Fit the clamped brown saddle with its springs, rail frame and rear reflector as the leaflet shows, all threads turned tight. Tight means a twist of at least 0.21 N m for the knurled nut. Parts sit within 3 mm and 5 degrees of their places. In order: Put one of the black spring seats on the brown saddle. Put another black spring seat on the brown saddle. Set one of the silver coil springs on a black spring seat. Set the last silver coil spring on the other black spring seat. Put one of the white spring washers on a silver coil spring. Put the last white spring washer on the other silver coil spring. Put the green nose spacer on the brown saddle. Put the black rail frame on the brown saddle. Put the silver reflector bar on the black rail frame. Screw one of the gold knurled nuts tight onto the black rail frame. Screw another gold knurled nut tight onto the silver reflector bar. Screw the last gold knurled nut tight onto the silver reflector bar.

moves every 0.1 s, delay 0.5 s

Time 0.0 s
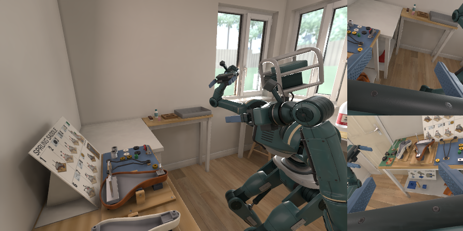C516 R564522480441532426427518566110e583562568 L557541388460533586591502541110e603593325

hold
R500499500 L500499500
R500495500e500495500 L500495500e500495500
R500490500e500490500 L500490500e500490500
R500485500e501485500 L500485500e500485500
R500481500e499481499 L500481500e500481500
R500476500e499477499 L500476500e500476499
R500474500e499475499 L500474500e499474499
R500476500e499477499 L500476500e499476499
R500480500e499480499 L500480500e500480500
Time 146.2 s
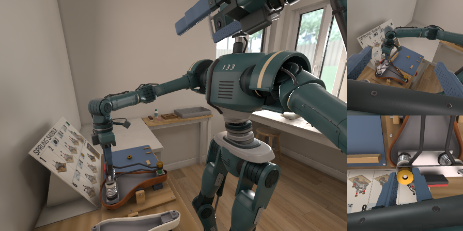C516 R435584391500600500547500412027e466529459 L512482341433533566571502571110e578533298

R500501501501561499500
R500501501501561499500
R500501501501557499500e501503499
R500501501501550499500
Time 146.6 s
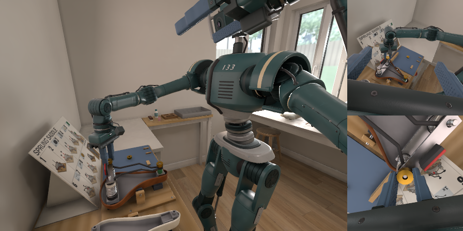C516 R435584391500600500463500407027e466531459 L512482341433533566571502571110e578533298

R500501501501531499500
R500501501501509499510
R500501501500482499505
R500501500500460500500
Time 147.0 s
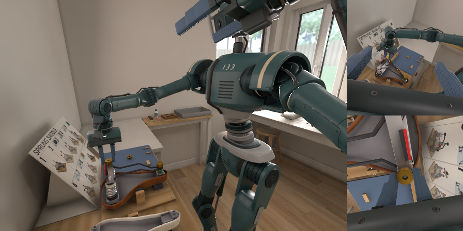C516 R435584391500600500409500458027e467533459 L512482341433533566571502571110e578533298

R500499499499447500500
R501499499499441500500
R500499500499439500500e497492501
R500500500499439501500
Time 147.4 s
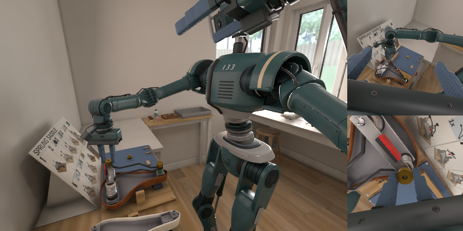C516 R435584391500600500400500501031e467534459 L512482341433533566571502571110e578533298

R500500500499439501500
R500500499500439501500
R500499500500439500500e498492499
R500500500500439500500
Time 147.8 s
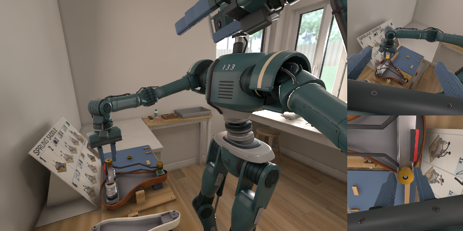C516 R435584391500600500427500432032e467533459 L512482341433533566571502571110e578533298

R500500500499439500500
R500500500499439500500
R500500500499439501500e498494501
R500500500499439501500
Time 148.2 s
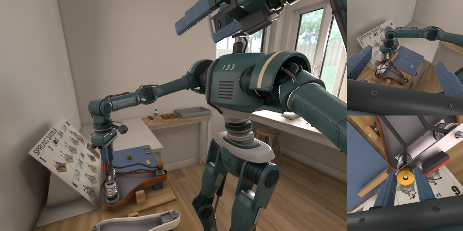C516 R435584391500600500505500400032e466531459 L512482341433533566571502571110e578533298

R500500500499439501500
R500500500500439500500
R500500500500439501500
R500499499499439501500e498494500
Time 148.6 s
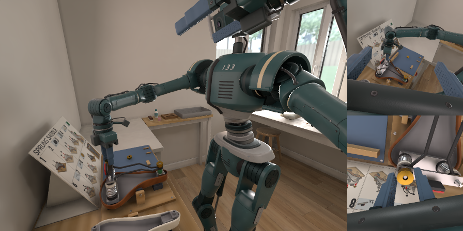C516 R435584391500600500580500439032e466529459 L512482341433533566571502571110e578533298

R500500500499439500500
R499499500500439500500
R500500500500439501500
R500500500499439501500
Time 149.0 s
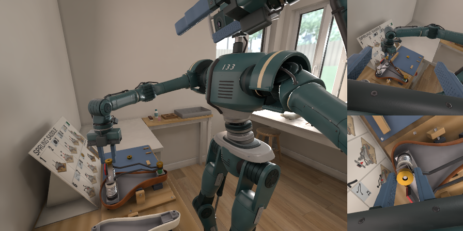C516 R435584391500600500598500522032e465527460 L512482341433533566571502571110e578533298

R500500500499439500500e499495500
R500500500499439500500
R500499499499444501500
R501501500500451501500
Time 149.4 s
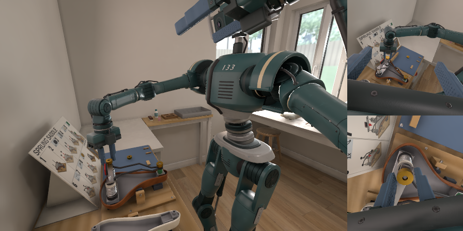C516 R435584391500600500546500589032e465525460 L512482341433533566571502571110e578533297

R500500500500469500500
R500500500500488500500
hold
hold
